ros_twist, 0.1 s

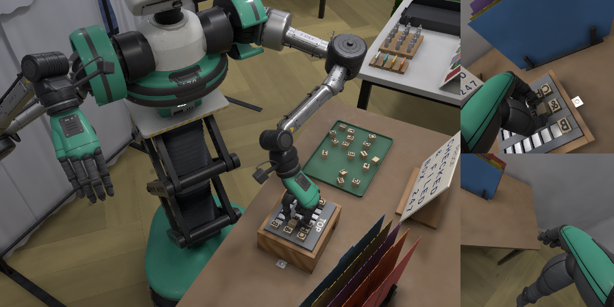R 352 -302 366, 0 0 -100, 100 0 0, 96, tips 15 -12 123, 21 106 124, 4 106 125, -13 107 122, -28 104 102. L 496 88 106, -4 -18 -98, -87 -48 12, 6, tips 15 -31 124, 15 -61 126, 7 -45 63, -10 -43 56, -22 -42 51. Base. Camera 983 -316 954, -64 31 -70, 48 88 -5

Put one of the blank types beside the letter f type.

right_twist: {linear: {x: 0.000, y: 0.000, z: 0.000}, angular: {x: 0.00, y: 0.00, z: 0.00}}
right_gripper: {position: 0.096}
right_thumb: {thumb_x: 0.000, thumb_y: 0.000, thumb_z: 0.000}
right_index: {index_x: 0.000, index_y: 0.000, index_z: 0.000}
right_middle: {middle_x: 0.000, middle_y: 0.000, middle_z: 0.000}
right_ring: {ring_x: 0.000, ring_y: 0.000, ring_z: 0.000}
right_little: {little_x: 0.000, little_y: 0.000, little_z: 0.000}
left_twist: {linear: {x: -0.002, y: -0.007, z: -0.008}, angular: {x: 0.43, y: -0.07, z: 0.00}}
left_gripper: {position: 0.000}
left_thumb: {thumb_x: -0.007, thumb_y: 0.018, thumb_z: 0.009}
left_index: {index_x: 0.000, index_y: -0.017, index_z: 0.004}
left_middle: {middle_x: 0.000, middle_y: 0.000, middle_z: 0.000}
left_ring: {ring_x: 0.000, ring_y: 0.000, ring_z: 0.000}
left_little: {little_x: 0.000, little_y: 0.000, little_z: 0.000}
cmd_vel: {linear: {x: 0.000, y: 0.000}, angular: {z: 0.00}}
